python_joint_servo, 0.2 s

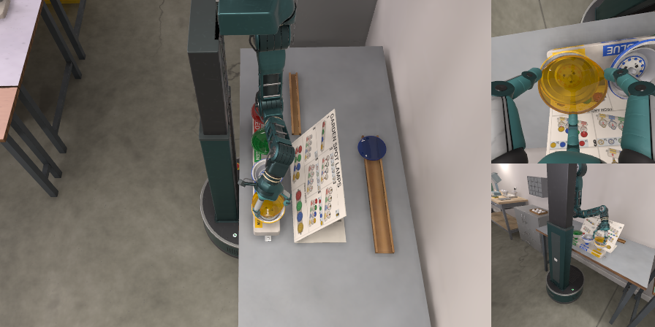R joints 82 -3 118 -27 -84 -140, 73 -323 166, 0 -1 -100, 61 80 -1, 106, tips 0 -62 152, 53 31 153, -52 30 152. Torso joints 828. Base. Camera 37 -1014 1741, -3 47 -88, 100 1 -3
arm.servo_j([1.437, -0.060, 2.059, -0.474, -1.468, -2.437])
arm.gripper.move(0.106)
arm.move_thumb(0.000, -0.062, 0.152)
arm.move_index(0.053, 0.031, 0.153)
arm.move_middle(-0.052, 0.030, 0.152)
torso.move(0.828)
base.move(0.000, 0.000, 0.000)

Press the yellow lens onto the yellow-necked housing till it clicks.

arm.servo_j([1.423, -0.041, 1.987, -0.493, -1.437, -2.412])
arm.gripper.move(0.091)
arm.move_thumb(0.000, -0.058, 0.153)
arm.move_index(0.049, 0.026, 0.153)
arm.move_middle(-0.047, 0.026, 0.152)
